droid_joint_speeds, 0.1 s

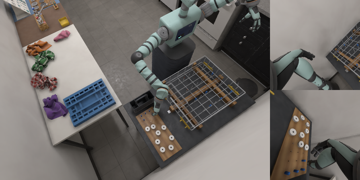R joints 76 92 -85 89 82 -80 84, 484 -587 1003, -23 -25 -94, 76 -65 -1, 20, tips 13 23 105, 20 56 105, 5 56 105. L joints 139 69 -84 97 139 -111 94, 437 150 1366, 0 0 -100, -100 0 0, 81, tips 13 10 103, 18 -89 104, 3 -90 105. Torso joints 277. Base. Camera 773 -806 2101, -42 16 -89, 52 85 -10

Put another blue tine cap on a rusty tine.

[-0.35, -0.11, -0.05, -0.69, -0.10, 0.65, -0.45, 0.75, 0.000, 0.000, 0.000, 0.000, 0.000, 0.000, 0.000, 0.000, 0.000, 0.00, 0.00, 0.00, 0.00, 0.00, 0.00, 0.00, 0.00, 0.000, 0.000, 0.000, 0.000, 0.000, 0.000, 0.000, 0.000, 0.000, 0.000, 0.000, 0.000, 0.00]
